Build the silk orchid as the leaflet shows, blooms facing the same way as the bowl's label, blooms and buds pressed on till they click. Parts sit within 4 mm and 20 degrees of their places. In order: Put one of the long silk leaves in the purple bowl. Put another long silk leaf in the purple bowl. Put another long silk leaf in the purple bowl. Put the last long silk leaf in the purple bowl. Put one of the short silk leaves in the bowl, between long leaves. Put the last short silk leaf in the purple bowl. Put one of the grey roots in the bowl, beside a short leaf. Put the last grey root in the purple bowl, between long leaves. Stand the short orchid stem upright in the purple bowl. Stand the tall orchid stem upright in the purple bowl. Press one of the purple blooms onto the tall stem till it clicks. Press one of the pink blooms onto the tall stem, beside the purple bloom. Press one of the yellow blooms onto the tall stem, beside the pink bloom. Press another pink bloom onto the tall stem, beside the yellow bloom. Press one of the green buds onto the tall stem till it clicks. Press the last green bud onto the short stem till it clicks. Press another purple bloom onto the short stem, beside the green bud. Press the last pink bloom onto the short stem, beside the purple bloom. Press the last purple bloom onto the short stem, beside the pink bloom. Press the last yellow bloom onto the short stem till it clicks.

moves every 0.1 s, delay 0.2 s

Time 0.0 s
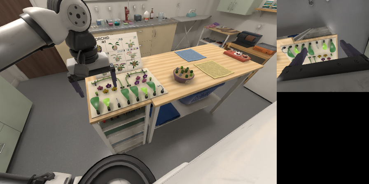C546 R466567320500600501410500456110e414536250

hold
R500497500
R500491500e500491500
R500483500e500482500
R500477500e500477500
R500473500e501477501
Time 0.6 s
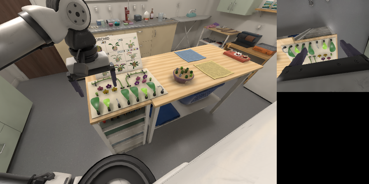C546 R466567320500600501410500456110e414537251

R500476500e501478501
R500479500e500479500
R500480500e500479500
R500481500e500480500
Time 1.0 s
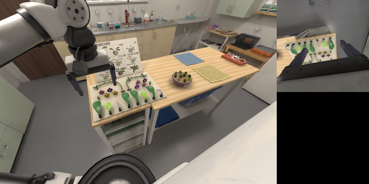C546 R466566320500600501410500456110e414536251

R500487500e499482499
R500494500
R500499500
hold
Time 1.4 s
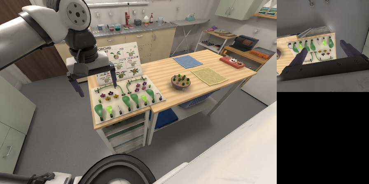C546 R466568320500600501410500456110e414536250

hold
hold
hold
B501497500
B501493499
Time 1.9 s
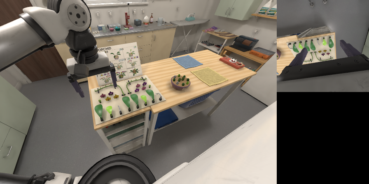C546 R466567320500600501410500456110e414536250

B502488499
B503483498
B505478498
B505474497
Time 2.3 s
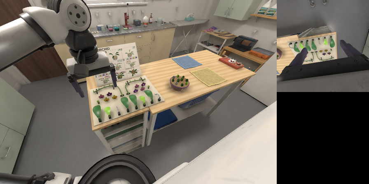C545 R466567320500600501410500456110e414536251

B506470497
B506467496
B507464496
B507461496
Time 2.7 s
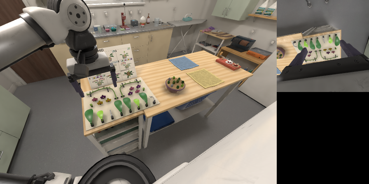C545 R466567320500600501410500456110e414536251

B508459496
B508458496
B508457495
B508457495
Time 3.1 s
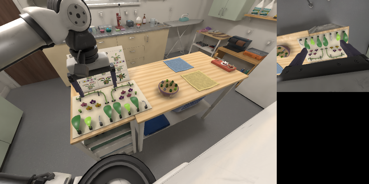C546 R466567320500600501410500456110e414536250

B508457495
B508458496
B508459496
B508460496
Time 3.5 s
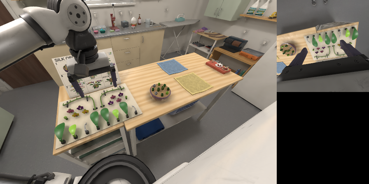C546 R466567320500600501410500456110e414536250

B507463496
B507466496
B506469497
B505472497
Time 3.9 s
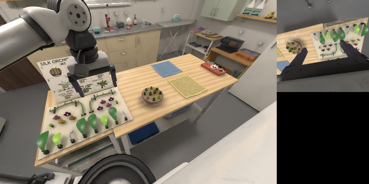C546 R466567320500600501410500456110e413536249

B504477498
B504482498
B503486498
B502490499
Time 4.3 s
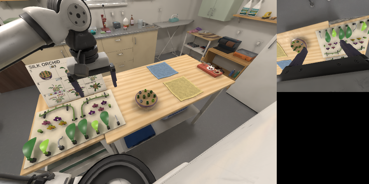C546 R466567320499600501410500456110e413536250

hold
hold
hold
hold
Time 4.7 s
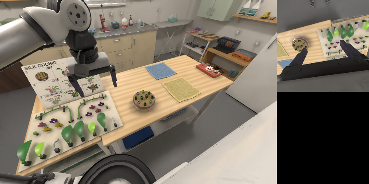C546 R466567320499600501410500456110e414536250

hold
hold
hold
R500500500500500500460
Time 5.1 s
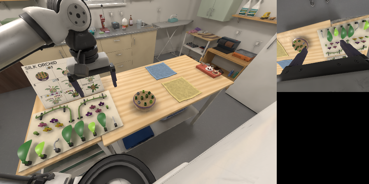C546 R466567320500600501410500456110e414536250

R500500500500500500460
R500499500500500500460
hold
R500499500500500500460
R500500500500500500460
R500500500500500500460
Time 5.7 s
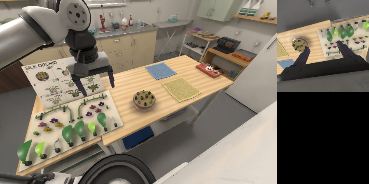C546 R466567320500600501410500456077e414536250

R500500500500500500461
hold
hold
hold
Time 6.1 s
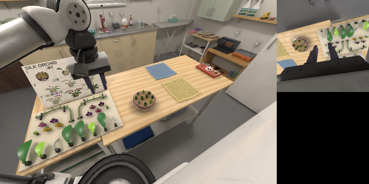C546 R466567320500600501410500456024e414536250

R495499498
R488497494500499500500
R476505488500492500500
R464518483500482500500
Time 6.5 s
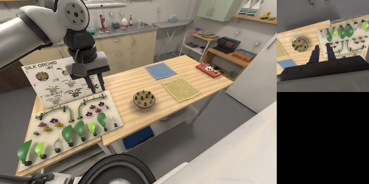C546 R464566319500600501410500456024e413537249

R458526480500471500500e498512453
R457527479500460500500e505505449
R459526479500454501500
R461525480500453501500
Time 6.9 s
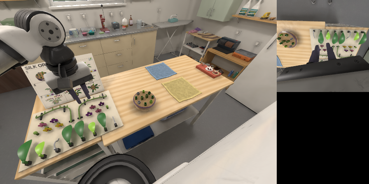C546 R444577310499600501443500418024e413542230

R461524481500454501500
R461524481500454500500e514497468
R461524481500453500500e512500473
R461524481499453501500e505512478
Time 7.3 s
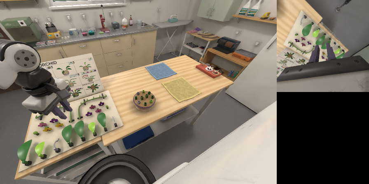C546 R429587303499600500500500400024e418542214

R462524482499453501500e504511482
R462525482500453501500
R462524481500453501500
R462524481500454500500e505505488
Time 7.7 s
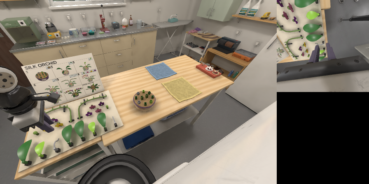C546 R412597294499600499566500425024e420545205

R461524482499454500500e499517489
R461525481499453500500e498518492
R459526480499453501500e500511493
R457527479499455501500
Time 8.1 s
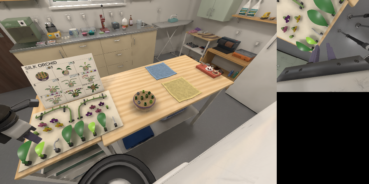C546 R393610285501600498600499494024e421550200

R456528479500463501500
R456530480500474501500
R467528485500486501500
R482523492500495501500
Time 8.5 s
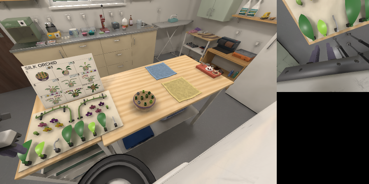C546 R376621277501600498592500539024e420555199

R493514498
hold
hold
hold
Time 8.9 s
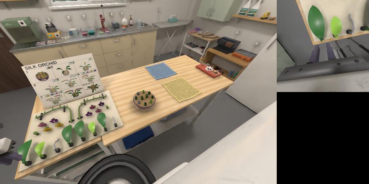C546 R371627275501600498590500544024e419559200

hold
R499515497
R498528494
R499530495
R500524498500500501500
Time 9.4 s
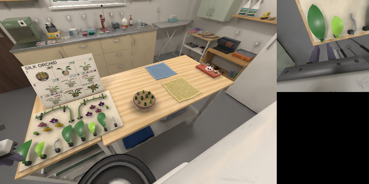C546 R371633274501600498590500544024e418561199

R501518500
R500513500
R500508500
hold
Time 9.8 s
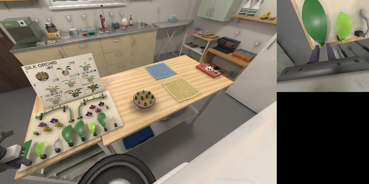C546 R371642273500600498590501543024e418565199

hold
hold
R500500500500500500476
hold
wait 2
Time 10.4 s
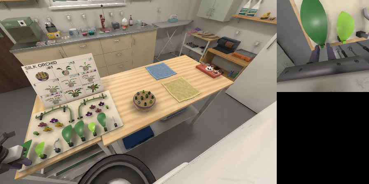C546 R371643273500600498590501543024e418566199

hold
hold
R500496500
R500490500
R500483500
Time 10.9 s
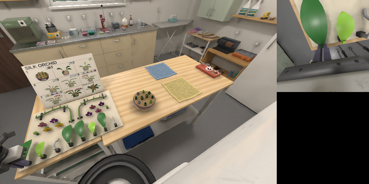C546 R371642273500600498590501543007e418565199

R500478500
R505476503
R516474510500502500500
R530477518499507500500
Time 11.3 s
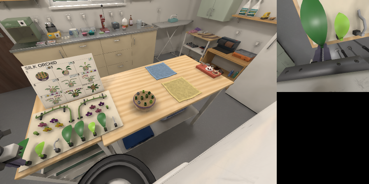C546 R372633274500600498590501544007e419561198

R544483526500513499500
R552490531500522499500
R555494533500533499500
R555497532501540499500
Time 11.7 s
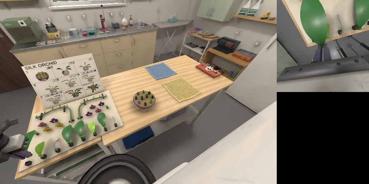C546 R386626282499600498595501530007e419555200

R553498531501544499500
R552497531501546499500
R552497531501546499500
R552497531501546499500
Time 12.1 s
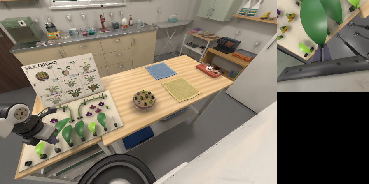C546 R409624296498600498595501470007e415555208

R551498530500546499500
R551498530500546499500
R551497530500546499500
R551497530501546499500
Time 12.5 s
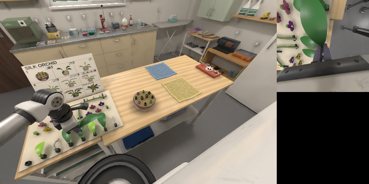C546 R435623311498600500546500411007e409557225

R551497531501546499500
R551498531500546499500
R551498531500546499500
R551497530500546499500
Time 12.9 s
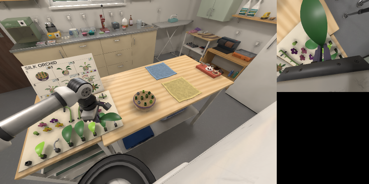C546 R455622322499600500487500401007e406558250

R551497530500546499500
R551497531500545499500
R552497531501545499500
R553497532501542499500
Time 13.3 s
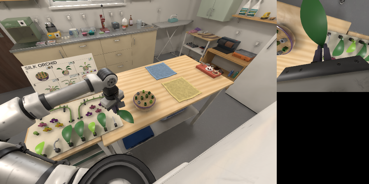C546 R477621335500600500427500432007e412560278

R555497533500535500500
R553499532500525500500
R547501528501515500500
R534505520501508500500
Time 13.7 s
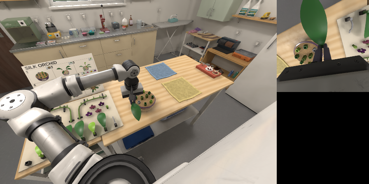C546 R501620349500600499401500483007e427562303

R518510511
R506511505
R501506501
hold
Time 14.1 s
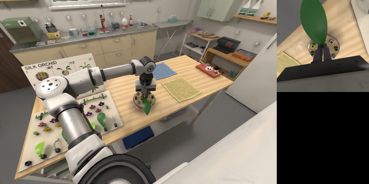C546 R514623356499600500400499494007e435563312

hold
hold
R501501501
R502503501501500499500
R503504501
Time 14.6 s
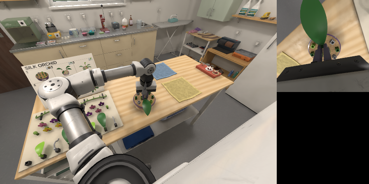C546 R514624356500600500400500493007e435564312

R501504501
R501505500
R500505500
R500505500
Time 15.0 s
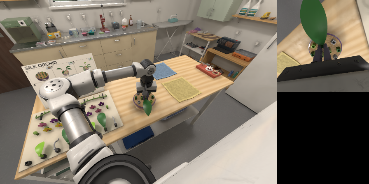C546 R515625357501600501400501493007e435565312

R500505500
R500505500
R500505500
R500505500
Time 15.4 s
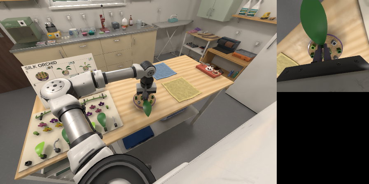C546 R515628357500600501400501493007e435566313

R500505500
R500505500
R500506500
R500505500
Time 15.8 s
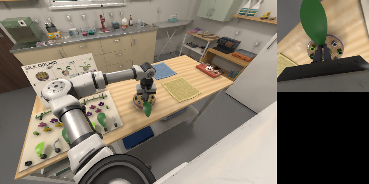C546 R515630357501600501400501493007e435567313

hold
hold
R500501500500500500517
hold
hold
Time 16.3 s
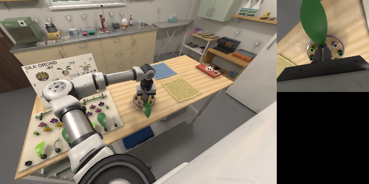C546 R515631357500600501400500493007e435567313

hold
R500497500
R500487500
R497479499
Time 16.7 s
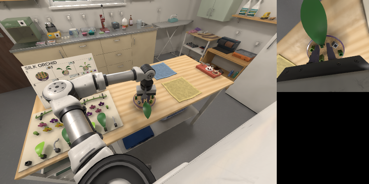C546 R515631357500600501400501494024e435567313

R488476493500499500500
R477479485500493500500
R463488476500481500500
R454497471500469500500
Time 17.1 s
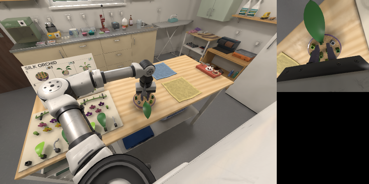C546 R510621354500600501401501489024e430562308

R455501472500461500500
R460503474499456501500
R463504476499454501500
R464505477500454500500e481497457
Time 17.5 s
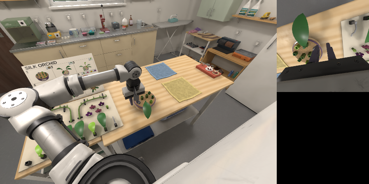C546 R491621342500600502421501439024e417559288

R464504477500454500500e483498456
R464504477499454500500
R464504477499454501500
R464504477499454501500
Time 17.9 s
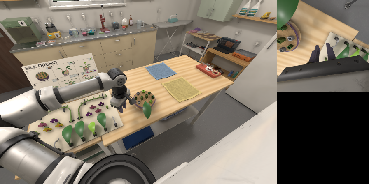C546 R477623333499600502470501405024e409558269

R464504477500454501500
R463505477500454501500
R464505476499455501500
R464504477499455500500
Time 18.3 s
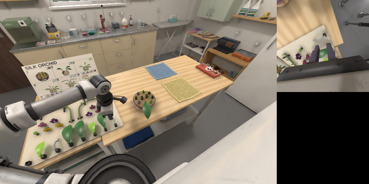C546 R459625322498600500546501411024e407555249

R464504477500454500500
R464504477500454501500
R464504477499454501500
R463504477499455500500
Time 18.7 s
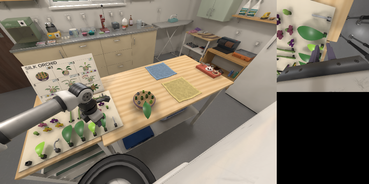C546 R445627313498600499588501452024e409552231

R460505475499455500500e511499464
R457505473499458501500e512501464
R456507472500468501500e513501467
R460509475500480501500e511502473
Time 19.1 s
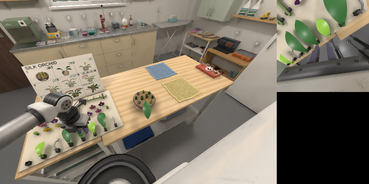C546 R425629301500600497597501525024e413551215

R474512484500491500500e505507485
R488513492500497500500
R496508498
hold
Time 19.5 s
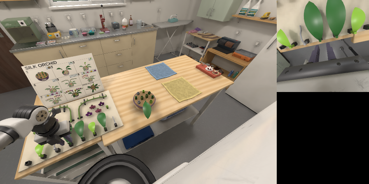C546 R413633294500600498590501543024e416553207

hold
R500500500
R500502500
R500509501
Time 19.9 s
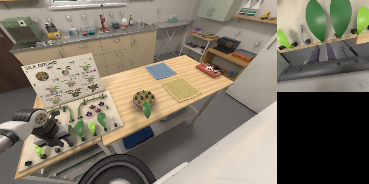C546 R413634294500600497590501544024e416554207

R500516502500501501500
R499519501
R500517500
R500510500
